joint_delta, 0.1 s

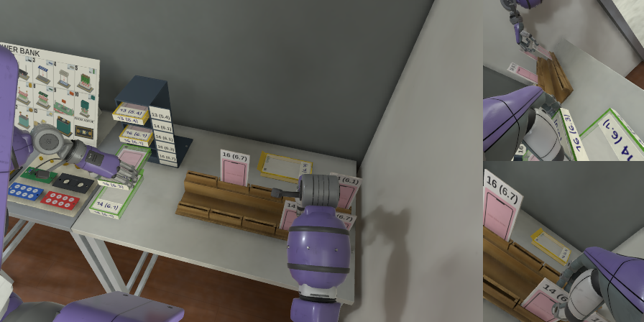R joints 48 48 -6 96 47 -82 9, 537 -387 152, 0 0 -100, 100 -1 0, 23, tips 15 28 124, 23 66 125, 6 66 125, -10 40 66. L joints 92 52 -88 94 103 -41 -65, 531 145 92, 33 -2 -94, -3 100 -4, 89, tips 15 8 124, 21 -96 125, 4 -97 126, -13 -97 122. Torso joints 486. Base. Camera -6 -326 857, 68 13 -72, 23 -97 5

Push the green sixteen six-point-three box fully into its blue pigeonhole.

R500500500501500500500501t500500500i500500500m500499500r500500500 L515496487518463508578485t500456501i498530499m500515499r500506501 B500500500
